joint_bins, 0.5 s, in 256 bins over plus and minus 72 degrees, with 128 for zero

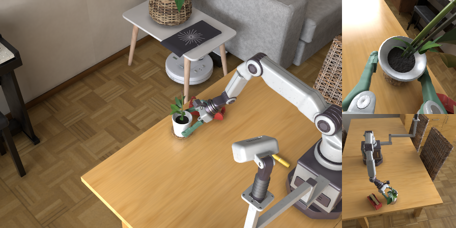R joints 0 76 86 111 45 22, 549 144 51, 47 66 -59, 81 -58 0, 92. Camera -280 1034 1375, 49 -49 -72, -70 -72 1

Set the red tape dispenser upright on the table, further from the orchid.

134 120 142 127 132 121 254
